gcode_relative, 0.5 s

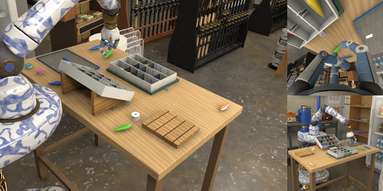R 633 187 75, 19 24 -95, -38 91 15, 36, tips 0 29 102, 21 12 147, -21 12 148. Base. Camera -226 -801 647, 64 56 -53, 68 -73 6

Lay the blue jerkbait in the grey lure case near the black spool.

G91 G1 X16.4 Y87.3 Z-0.2 A-16.6 B-5.5 C32.3 S33.5
M100 (middle) 1.2 -0.1 -0.6
